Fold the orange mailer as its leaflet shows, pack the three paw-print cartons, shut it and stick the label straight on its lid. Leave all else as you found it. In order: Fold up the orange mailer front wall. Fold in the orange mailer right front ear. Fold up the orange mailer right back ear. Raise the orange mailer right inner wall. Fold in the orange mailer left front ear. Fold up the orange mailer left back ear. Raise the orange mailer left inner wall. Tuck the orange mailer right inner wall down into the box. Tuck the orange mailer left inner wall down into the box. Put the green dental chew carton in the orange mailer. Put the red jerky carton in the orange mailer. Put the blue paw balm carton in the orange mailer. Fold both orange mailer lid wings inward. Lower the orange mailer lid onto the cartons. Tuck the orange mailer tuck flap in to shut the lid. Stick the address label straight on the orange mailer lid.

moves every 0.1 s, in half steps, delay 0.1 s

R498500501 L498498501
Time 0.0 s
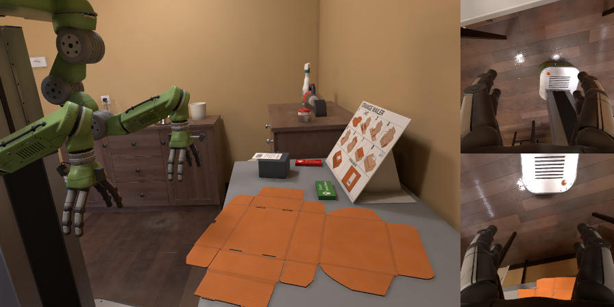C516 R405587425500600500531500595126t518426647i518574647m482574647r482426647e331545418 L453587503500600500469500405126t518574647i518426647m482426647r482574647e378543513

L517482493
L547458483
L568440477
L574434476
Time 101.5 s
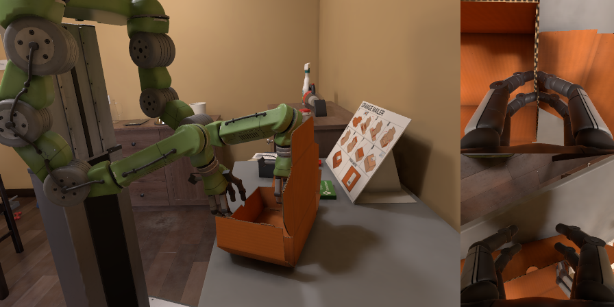C516 R492598447536590523534464587061t519462647i518538646m482538646r482463647e395559416 L537602459501600500544500590000t519504643i518490646m482495638r482508639e468549494

R462418429496502516500
R478420427498502515500
R499428426499500513500
R526434419499500513500
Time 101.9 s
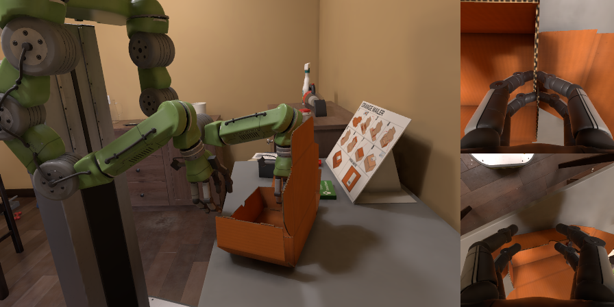C516 R485582431528594521538469587061t519462647i518538646m482538646r482462646e399553418 L537602459501600500544500590000t519504643i518490647m482495638r482508639e468549494

R551436412499500513500
R563440404501502512500
R563448402501502512500
R541464406502500508500
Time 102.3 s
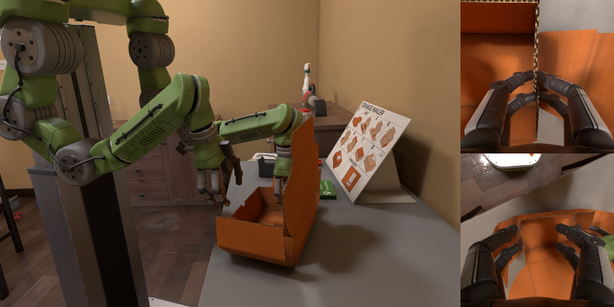C516 R495569412520595522541471587061t519462647i518538646m482538646r482462646e418542413 L537602459501600500544500590000t519504643i518490647m482495638r482508639e468549494

R511480410502500506500
R482500401505500503500
R462514388510500499500
R454526382516500498500
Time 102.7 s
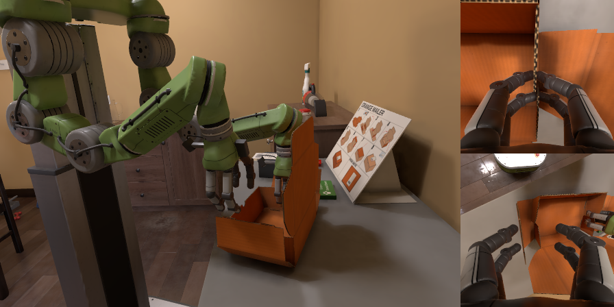C516 R497567392516595526541469586061t519462647i518538646m482538646r482462646e422536406 L537602459501600500544500590000t519504644i518490647m482495638r482508639e468549494

R454538390519500495500
R464554421523500492500e494506462 Le502502499
R479572460526500489500
R498586499522502490500
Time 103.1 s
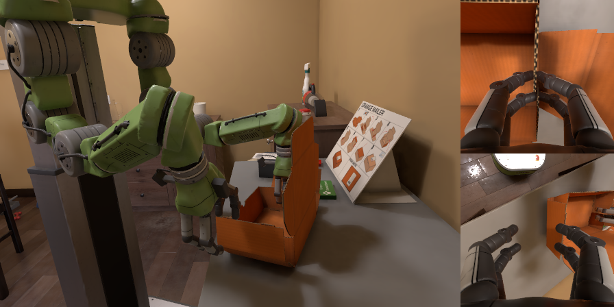C516 R489574373519590539540456581061t519462647i518538646m482538646r482462646e422536399 L537602459501600500544500590000t519504644i518490647m482495638r482508639e468549494

R511594526512502492500
R513572532
R507536519
hold
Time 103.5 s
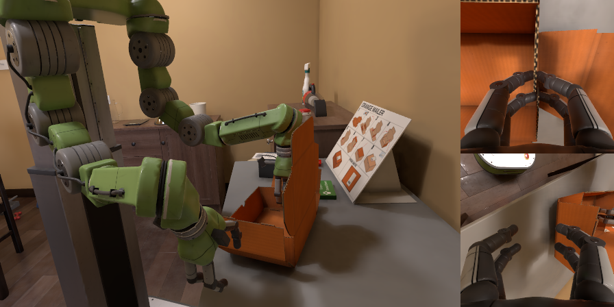C516 R490592376524584549538445575061t519462647i518538646m482538646r482462646e420546399 L537602459501600500544500590000t519504644i518490647m482495638r482508639e468549494

R499500504500500500500
hold
R501498502
hold
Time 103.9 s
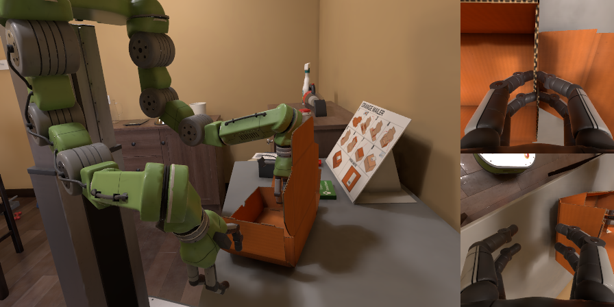C516 R490592376524584549538445575061t519462647i518538646m482538646r482462646e420546399 L537602459501600500544500590000t519504644i518490647m482495638r482508639e468549494

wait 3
R499500502
hold
R501500504
hold
hold
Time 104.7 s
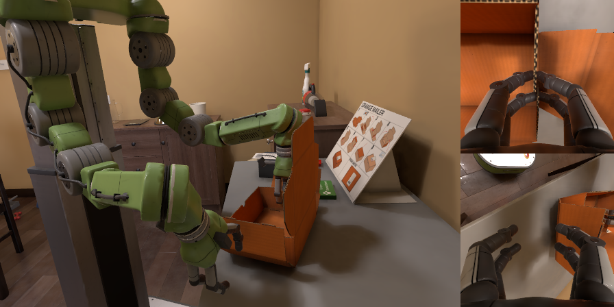C516 R491592377524584549538445575061t519462647i518538646m482538646r482462646e420546399 L537602459501600500544500590000t519504644i518490647m482495638r482508639e468549494

R498498501t500502500i500503500m500503500r500502500
Rt500514500i500518500m500517500r500512501
Rm500517500r500519497
Ri500515500m500515500r500519496
Ri500510500m500510500r500519495
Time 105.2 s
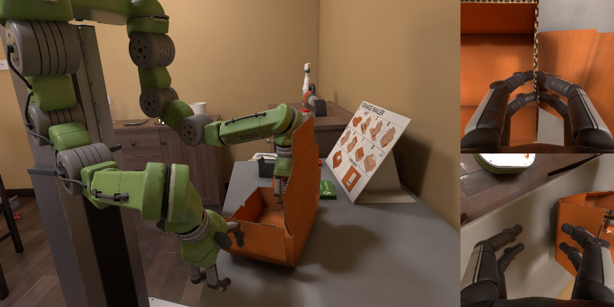C516 R490592376524584549538445575063t519472647i518551647m482551647r482472647e420546399 L537602459501600500544500590000t519504644i518490647m482495638r482508639e468549494

Rr500518493
Rr500517492
Rr500516491
Rr500515490
